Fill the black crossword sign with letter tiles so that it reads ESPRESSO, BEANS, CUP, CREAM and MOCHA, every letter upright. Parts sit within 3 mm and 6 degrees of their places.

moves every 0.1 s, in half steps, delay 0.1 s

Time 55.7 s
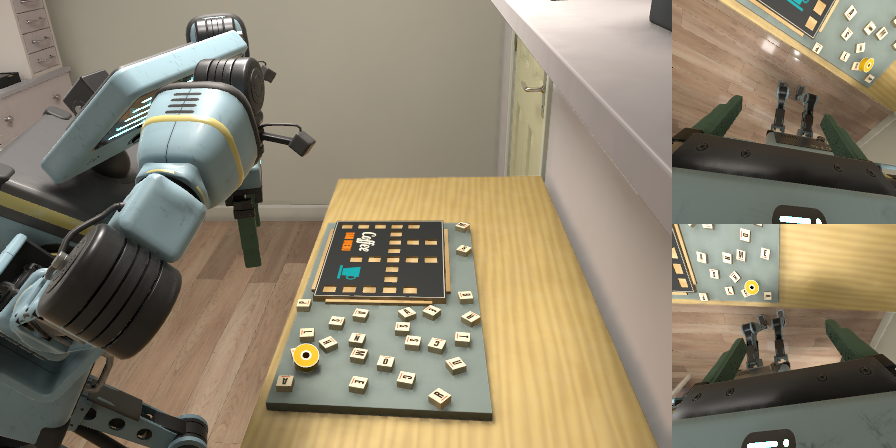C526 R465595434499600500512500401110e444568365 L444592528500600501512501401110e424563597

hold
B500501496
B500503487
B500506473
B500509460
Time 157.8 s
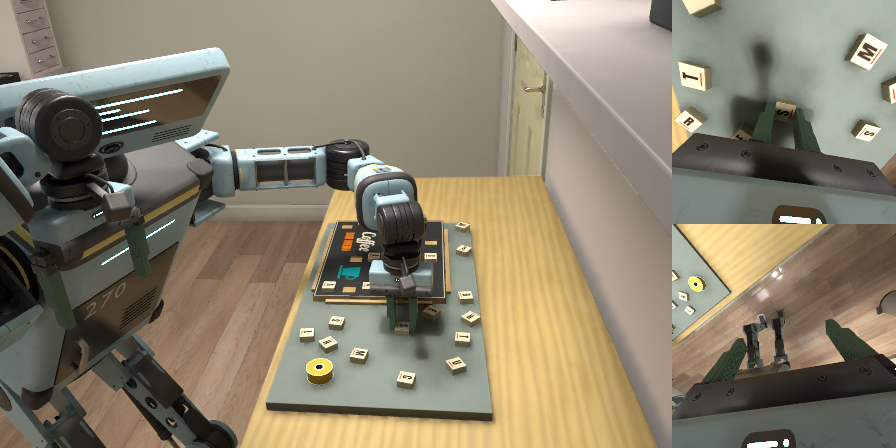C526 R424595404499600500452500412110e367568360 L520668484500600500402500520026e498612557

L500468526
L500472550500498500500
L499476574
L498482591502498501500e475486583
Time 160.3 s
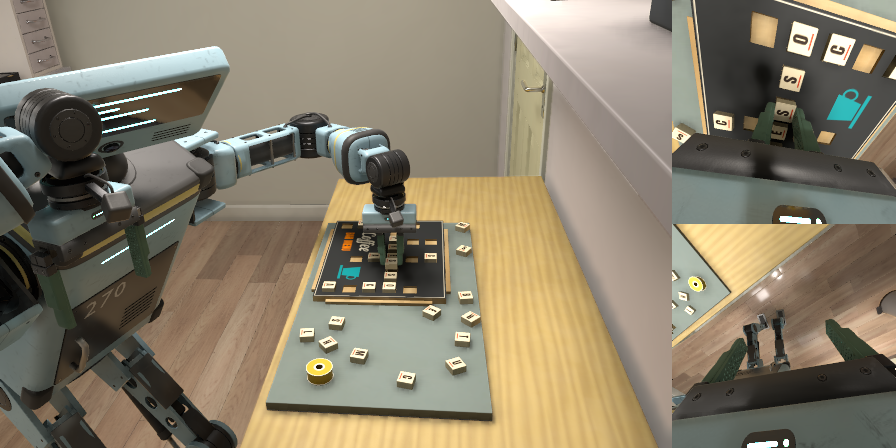C526 R424595404499600500452500412110e367568360 L519664538500600500401500515026e476609602

L500510500
L500510500
L500510500500500500510
L500508500500500500507
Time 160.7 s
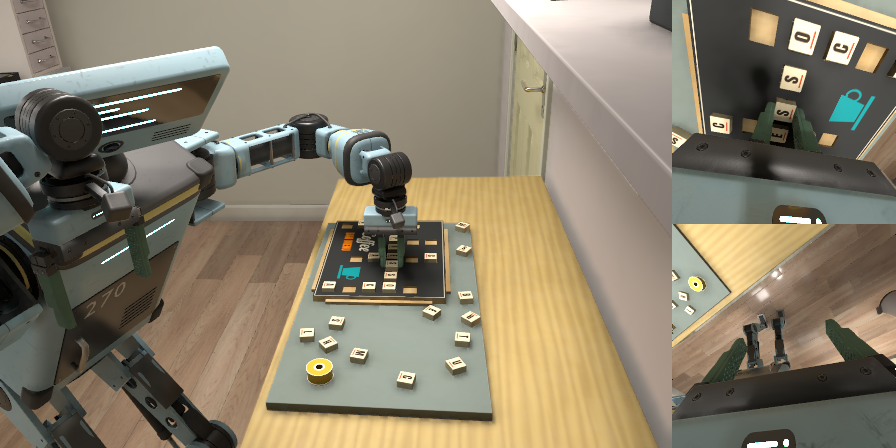C526 R423595404499600500452500412110e367568360 L519666538498600498401499515026e476609602

hold
hold
hold
hold
L500488500
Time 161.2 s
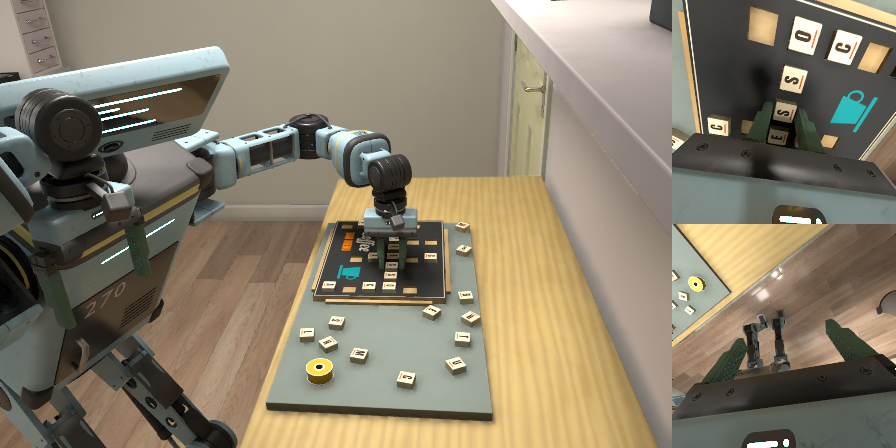C526 R423595404499600500452500412110e367568360 L519667538498600498401499515033e476609602

L499474497
L494472489500504500500
L487476475500510500503
L474480454500520500500
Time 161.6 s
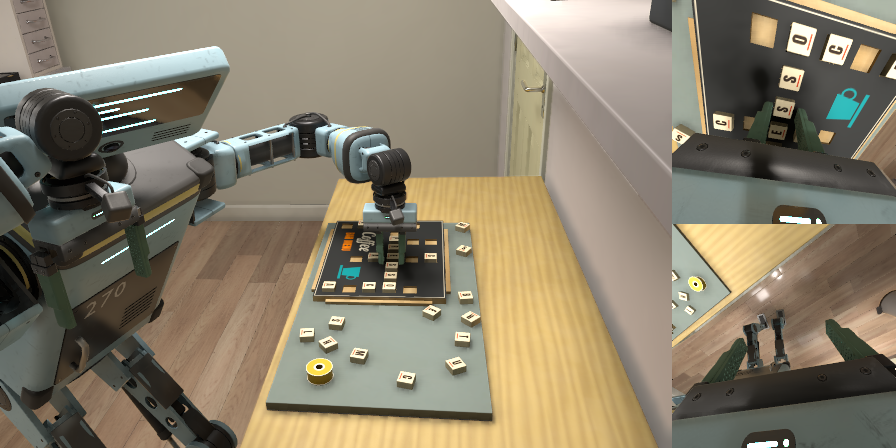C526 R423595404499600500452500412110e367568360 L518662536498600498401499517033e477608601

L462486432501528498500
L451490412501534498500
L445494400500540500500e546496439
L442498397500542500500
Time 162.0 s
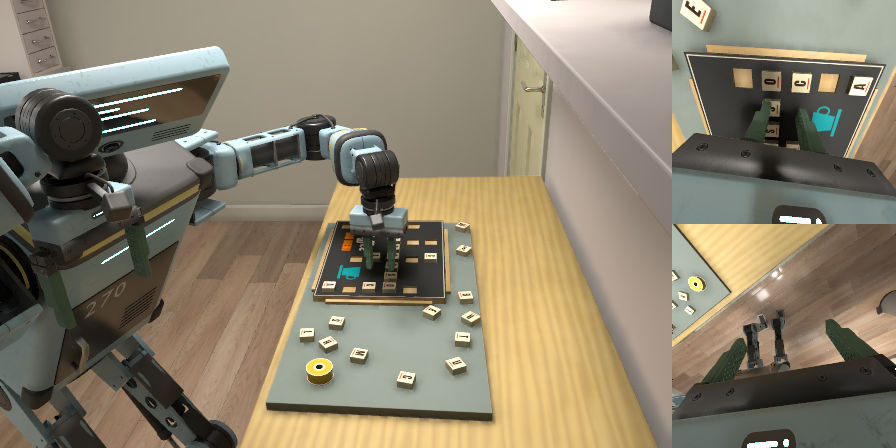C526 R423595404499600500452500412110e367568360 L511659523499600499406500535036e482609595

L444498398501542498500
L444498398501542498500
L444500398500542500500
L446504403500538500500e532498405
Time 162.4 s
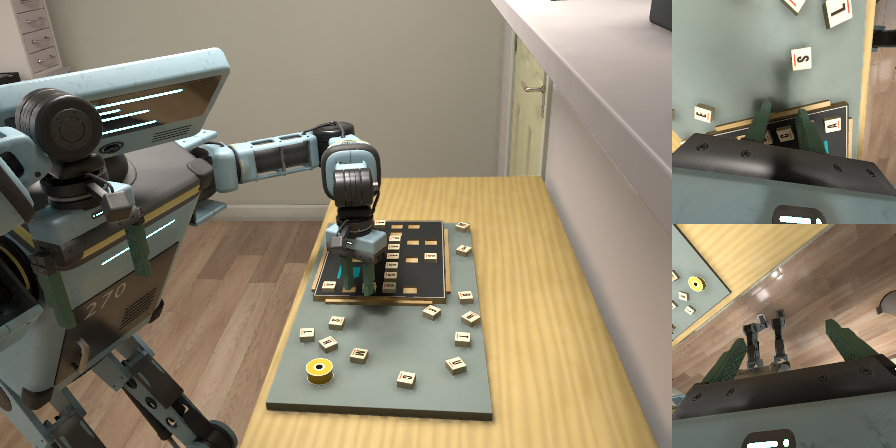C526 R424595404499600500452500412110e367568360 L497659497500600500424500565036e494609571

L450506409500536500500
L459510424500530500500
L467514440500524500500
L479516463498516499500
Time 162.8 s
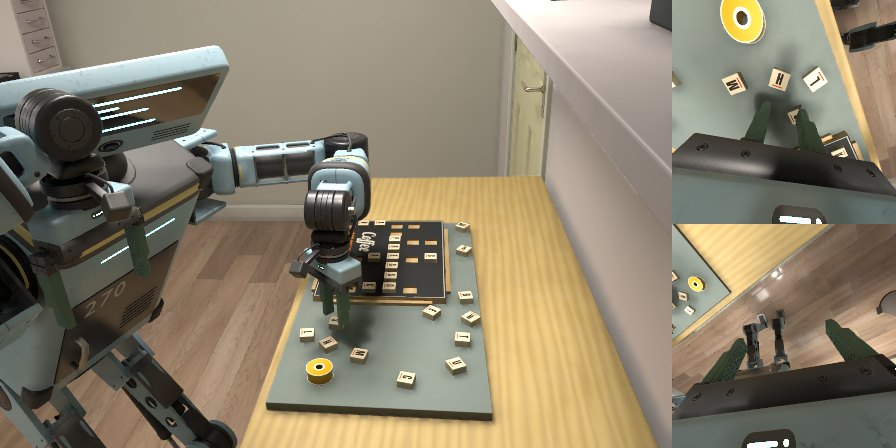C526 R423595404499600500452500412110e367568360 L488660480500600501441499581036e498609556

L488516477498508499500
L496512490500504500500
L497506497
hold
